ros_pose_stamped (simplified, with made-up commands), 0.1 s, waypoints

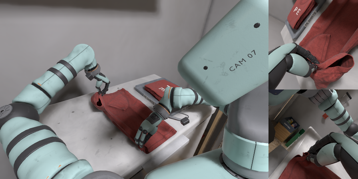R 327 78 41, -11 30 -95, -31 90 32, 0, tips 13 36 103, 18 46 105, 5 45 104. L 603 191 96, 1 26 -97, -33 91 24, 0, tips 10 -42 100, 18 -46 105, 2 -48 104. Base. Camera 50 217 447, 81 -29 -51, -31 -95 5
right_pose: {position: {x: 0.3267, y: 0.0781, z: 0.0411}, orientation: {x: 0.163, y: -0.973, z: -0.161, w: 0.028}}
right_gripper: {position: 0.0000}
right_thumb: {thumb_x: 0.0131, thumb_y: 0.0363, thumb_z: 0.1033}
right_index: {index_x: 0.0180, index_y: 0.0459, index_z: 0.1053}
right_middle: {middle_x: 0.0052, middle_y: 0.0449, middle_z: 0.1044}
left_pose: {position: {x: 0.6029, y: 0.1907, z: 0.0963}, orientation: {x: -0.166, y: 0.978, z: 0.126, w: 0.028}}
left_gripper: {position: 0.0000}
left_thumb: {thumb_x: 0.0100, thumb_y: -0.0424, thumb_z: 0.1002}
left_index: {index_x: 0.0182, index_y: -0.0462, index_z: 0.1046}
left_middle: {middle_x: 0.0017, middle_y: -0.0478, middle_z: 0.1042}
base: {forward: 0.0000, left: 0.0000, turn_left: 0.000}

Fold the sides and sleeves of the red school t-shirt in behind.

right_pose: {position: {x: 0.3287, y: 0.0712, z: 0.0411}, orientation: {x: 0.162, y: -0.967, z: -0.193, w: 0.031}}
right_thumb: {thumb_x: 0.0181, thumb_y: 0.0681, thumb_z: 0.0831}
right_index: {index_x: 0.0161, index_y: 0.0222, index_z: 0.0918}
right_middle: {middle_x: 0.0043, middle_y: 0.0345, middle_z: 0.0986}
left_pose: {position: {x: 0.6078, y: 0.1733, z: 0.1013}, orientation: {x: -0.168, y: 0.973, z: 0.157, w: 0.036}}
left_gripper: {position: 0.0003}
left_thumb: {thumb_x: 0.0172, thumb_y: -0.0652, thumb_z: 0.0857}
left_index: {index_x: 0.0162, index_y: -0.0257, index_z: 0.0930}
left_middle: {middle_x: 0.0037, middle_y: -0.0368, middle_z: 0.0989}
base: {forward: 0.0000, left: 0.0002, turn_left: 0.001}
